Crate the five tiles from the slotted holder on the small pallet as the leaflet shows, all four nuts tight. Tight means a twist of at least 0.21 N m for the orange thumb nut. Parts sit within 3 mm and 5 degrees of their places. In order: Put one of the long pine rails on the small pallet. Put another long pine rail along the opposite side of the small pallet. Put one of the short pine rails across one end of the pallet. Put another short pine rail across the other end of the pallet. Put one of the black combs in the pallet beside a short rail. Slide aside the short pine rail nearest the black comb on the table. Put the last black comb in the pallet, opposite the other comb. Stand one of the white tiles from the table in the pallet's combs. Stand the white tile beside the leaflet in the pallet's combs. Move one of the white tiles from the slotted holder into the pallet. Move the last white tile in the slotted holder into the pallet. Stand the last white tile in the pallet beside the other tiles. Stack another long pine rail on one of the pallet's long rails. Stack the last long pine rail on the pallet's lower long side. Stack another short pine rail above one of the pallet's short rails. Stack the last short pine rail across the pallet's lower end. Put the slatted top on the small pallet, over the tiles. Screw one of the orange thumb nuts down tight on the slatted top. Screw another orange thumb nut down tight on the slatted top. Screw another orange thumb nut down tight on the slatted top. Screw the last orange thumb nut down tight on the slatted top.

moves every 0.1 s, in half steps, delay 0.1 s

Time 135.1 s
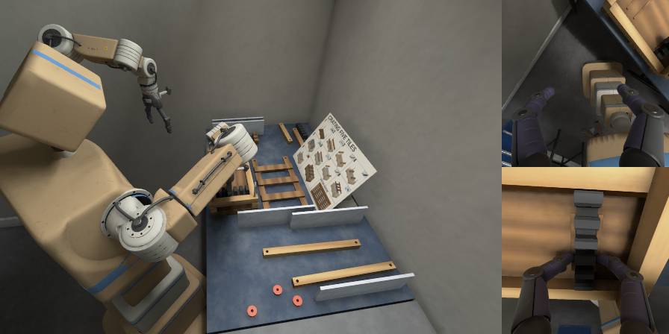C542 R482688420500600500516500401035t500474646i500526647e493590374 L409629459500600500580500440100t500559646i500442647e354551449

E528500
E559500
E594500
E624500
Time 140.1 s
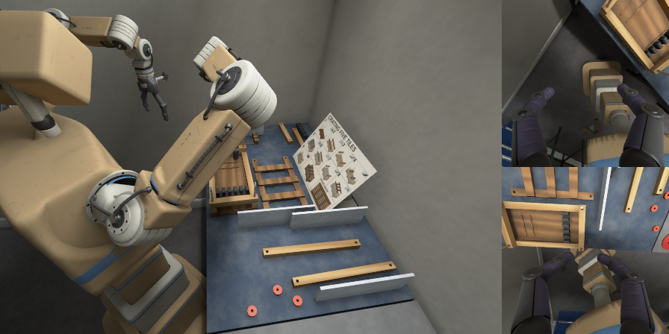C542 R490614399500600500516500401036t500473646i500526647e498542345 L409614459500600500580500440100t500559646i500442647e356542453

B501503493
L498498498 B503507487
B504510479
B505513472
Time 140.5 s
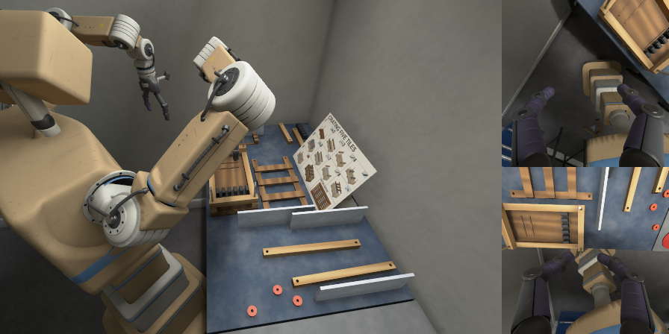C542 R491614397500600500512500401036t500473646i500526647e497542344 L412614461500600500578500437100t500559646i500442647e358542456

B506517465
B508520459
B509523452
B510526446
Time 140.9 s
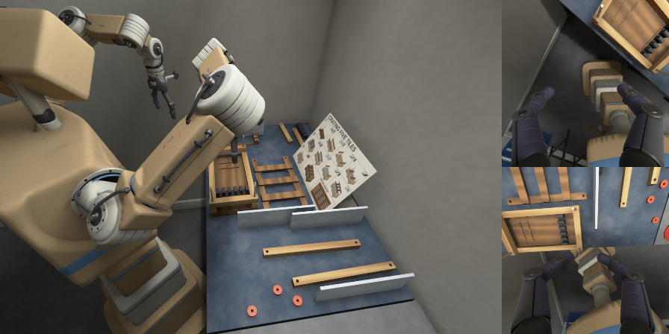C542 R491614393500600500501500400036t500473646i500526647e491542339 L420614465500600500570500428100t500559646i500442647e366542467

B511529441
B513531435
B514533431
B515535426
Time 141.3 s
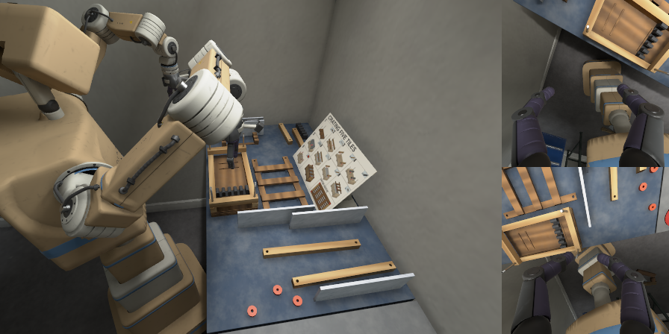C542 R490614386500600500483500402036t500473646i500526647e480542333 L433614470500600500556500417100t500559646i500442647e381542482

B516536423
B517539418
B517540416
B518542412
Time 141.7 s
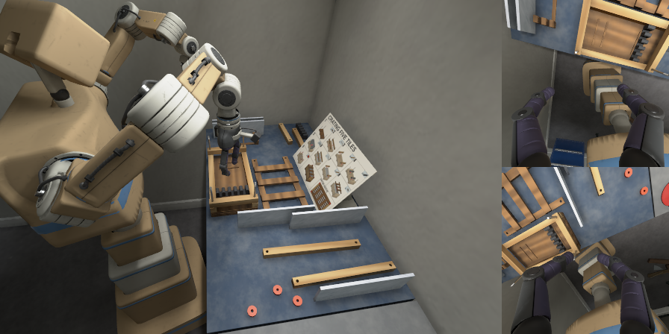C542 R488614378500600500461500408036t500473646i500526647e466542329 L451614472500600500535500406100t500559646i500442647e403542496

B518542412
B519543410
B519542410
B518542411
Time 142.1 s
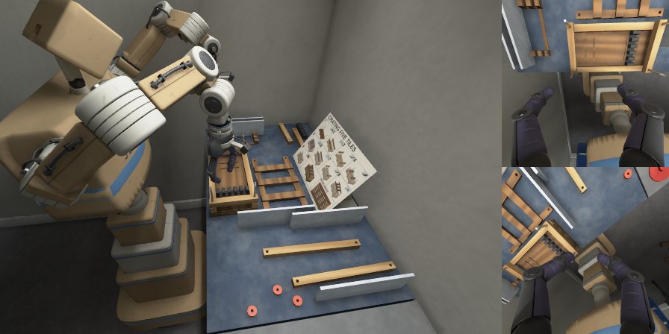C542 R483614370500600500439500421036t500473646i500526647e449542328 L471614471500600500511500401100t500559646i500442647e430542505

B518542411
B518542412
B518541414
B517540417
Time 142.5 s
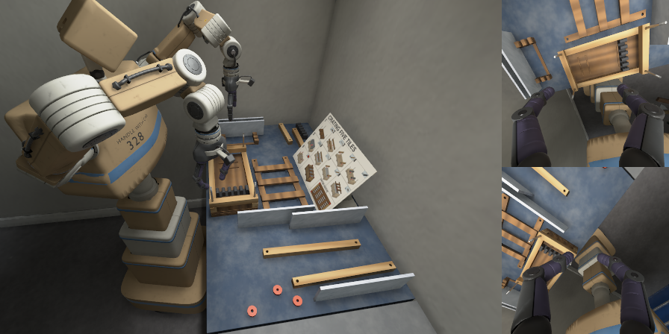C542 R476614364500600500421500438036t500473646i500526647e433542331 L490614464500600500486500401100t500559646i500442647e458542508

B517539418
B516537422
B515535426
B514532432
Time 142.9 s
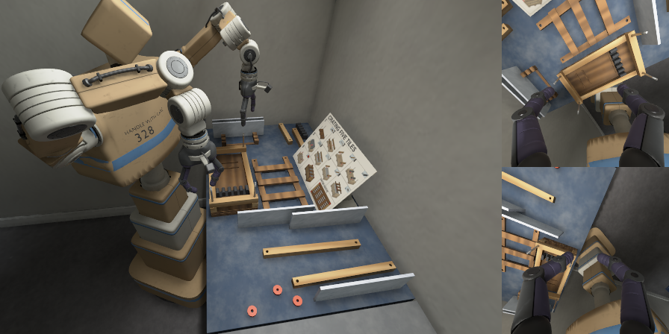C542 R469614359500600500409500457036t500473646i500526647e420542337 L505614454500600500464500407100t500559646i500442647e484542504

B513531435
B512528441
B510526446
B508522455
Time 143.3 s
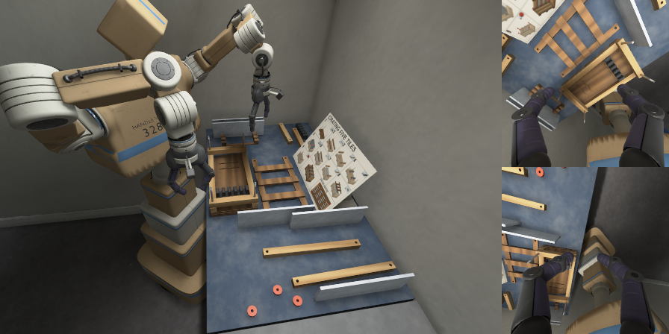C542 R463614357500600500404500474036t500473646i500526647e410542343 L515614444500600500448500414100t500559646i500442647e502542497

B507519460
B507516467
B505513474
B504510480
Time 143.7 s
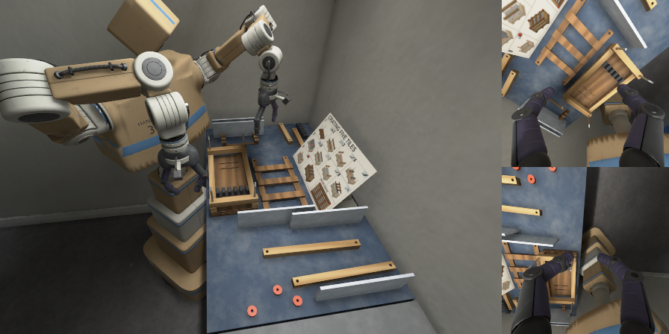C542 R460614356500600500401500483036t500473646i500526647e406542348 L519614438500600500440500420100t500559646i500442647e512542491

B502506487
hold
hold
hold
